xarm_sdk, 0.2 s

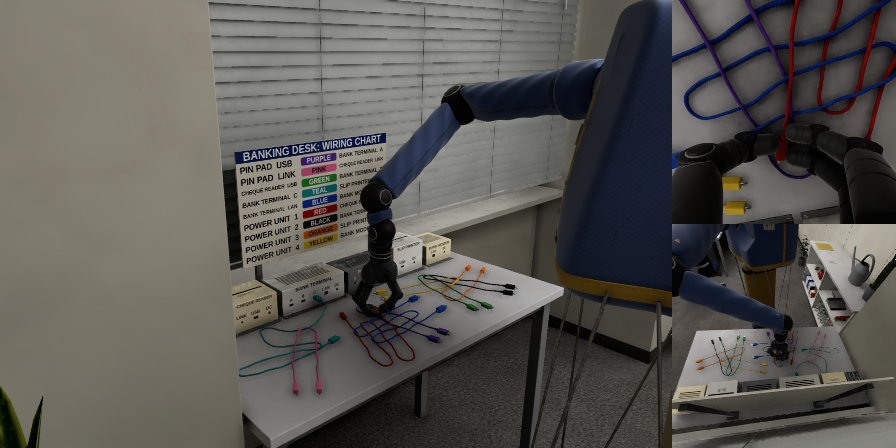R 668 -248 8, 8 -7 -99, 68 73 1, 6, tips 0 -17 159, 15 11 160, -15 13 160. Camera 118 1081 721, 44 -85 -29, -89 -45 -2
arm.set_servo_cartesian([668.2, -248.1, 7.9, 179.7, 5.9, 136.9])
arm.set_gripper_position(34)
arm.move_thumb(0.0, -16.9, 158.9)
arm.move_index(15.2, 10.6, 160.1)
arm.move_middle(-15.2, 12.7, 160.2)

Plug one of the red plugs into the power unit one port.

arm.set_servo_cartesian([668.1, -248.3, 7.5, 179.7, 5.9, 136.9])
arm.set_gripper_position(0)
arm.move_thumb(0.0, -9.1, 155.1)
arm.move_index(15.2, 6.4, 157.5)
arm.move_middle(-15.2, 5.7, 157.8)
